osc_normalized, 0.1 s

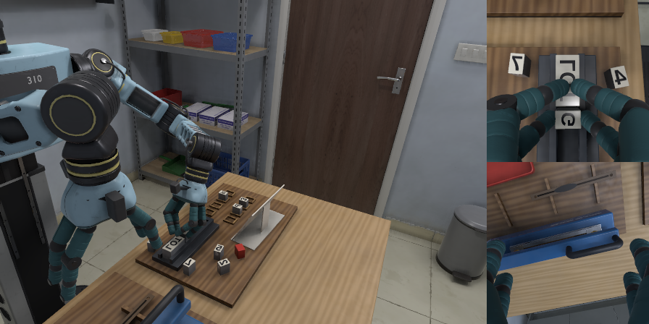R 590 -172 281, 0 0 -100, 21 98 0, 112, tips 19 -66 131, 19 66 131, -19 66 131, -19 -66 131. L 468 120 74, 1 -50 -87, -100 -3 0, 0, tips 19 10 128, 19 -6 127, -19 -18 131, -19 19 131. Base. Camera 915 -397 623, -42 78 -46, 87 49 5

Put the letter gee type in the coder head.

[0.000, 0.000, 0.000, 0.000, 0.000, 0.000, -1.00, 0.000, 0.000, 0.000, 0.000, 0.000, 0.000, 0.000, 0.000, 0.000, 0.000, 0.000, 0.000, 0.003, -0.008, -0.013, 0.000, 0.000, 0.000, 1.00, 0.000, 0.000, 0.000, 0.000, 0.000, 0.000, 0.000, 0.000, 0.000, 0.000, 0.000, 0.000, 0.000, 0.000, 0.000]
